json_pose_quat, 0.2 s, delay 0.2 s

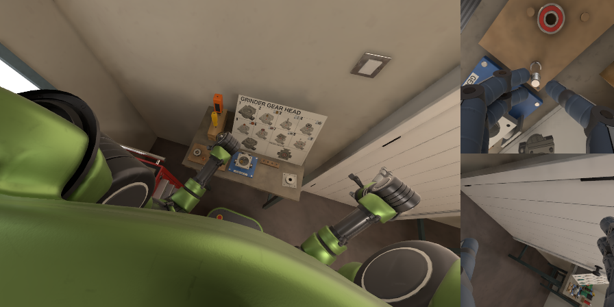R 436 -432 242, 66 -39 -64, 55 -33 77, 126, tips 0 -75 146, 12 74 147, -12 74 147. L 438 182 74, 0 1 -100, 77 64 0, 17, tips 0 18 146, 12 -16 147, -12 -16 147. Base. Head 20 66. Camera 88 20 918, 38 14 -91, 34 -94 0
{"right": {"position": [0.436, -0.432, 0.242], "rotation": [0.368, 0.788, 0.448, 0.208], "gripper": 0.126, "thumb": [0.000, -0.075, 0.146], "index": [0.012, 0.074, 0.147], "middle": [-0.012, 0.074, 0.147]}, "left": {"position": [0.438, 0.182, 0.074], "rotation": [0.003, -0.424, -0.906, -0.001], "gripper": 0.017, "thumb": [0.000, 0.018, 0.146], "index": [0.012, -0.016, 0.147], "middle": [-0.012, -0.016, 0.147]}, "base": [0.000, 0.000, 0.000], "head": [0.350, 1.151]}

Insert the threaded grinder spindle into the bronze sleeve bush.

{"left": {"position": [0.438, 0.182, 0.058], "rotation": [-0.003, -0.423, -0.906, -0.001], "thumb": [0.000, 0.018, 0.145], "index": [0.012, -0.017, 0.147], "middle": [-0.012, -0.017, 0.147]}}
